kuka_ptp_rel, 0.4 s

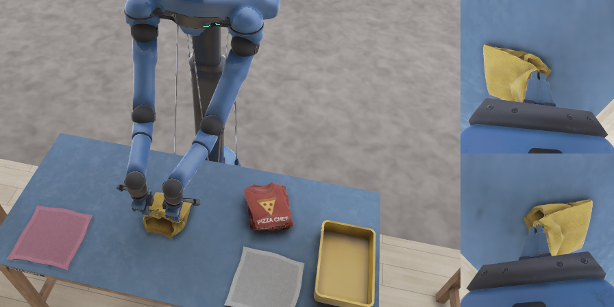R joints -13 48 44 3 -95 -77, 669 -74 110, -5 4 -100, -100 0 5, 3. L joints -14 50 41 2 -93 -76, 671 57 109, -5 -3 -100, 100 -1 -5, 3. Torso joints 686. Base. Camera 1587 454 1691, -63 -12 -77, -21 98 1

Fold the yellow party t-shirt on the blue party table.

R: PTP_REL {A1 0.05, A2 0.62, A3 -1.48, A4 0.02, A5 0.77, A6 -0.08}
R: GRIP(0.4)
L: PTP_REL {A1 -0.01, A2 1.45, A3 -3.10, A4 0.05, A5 1.08, A6 -0.02}
L: GRIP(0.2)
